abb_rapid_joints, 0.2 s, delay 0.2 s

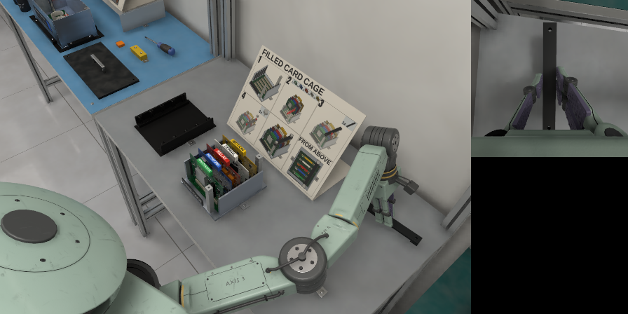R joints 56 101 -86 53 -106 104 99, 782 -405 69, -10 -36 -93, -97 26 0, 23. Torso joints 591. Base. Camera 75 -324 989, 57 32 -76, 48 -88 0
MoveAbsJ [55.8,101.0,-85.8,53.4,-105.6,104.4,98.9], vmax, fine, tool0;
g_MoveTo 23.2;
Set_torso [591.4];
Set_base [0.0,0.0,0.0];

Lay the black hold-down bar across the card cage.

MoveAbsJ [55.2,109.1,-84.0,56.4,-99.3,111.4,101.9], vmax, fine, tool0;
g_MoveTo 11.4;
Set_base [-0.1,0.2,0.0];
